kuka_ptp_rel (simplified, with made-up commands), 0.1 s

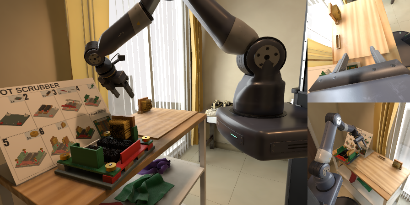R joints 13 52 70 142 -77 123, 511 -240 187, -34 -54 -77, -85 52 1, 69. Torso joints 536. Base. Camera 417 587 314, -4 -98 -20, -100 5 -6

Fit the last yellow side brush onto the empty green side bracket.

PTP_REL {A1 2.48, A2 0.85, A3 -1.14, A4 -0.80, A5 0.87, A6 -1.51}
GRIP(60.6)
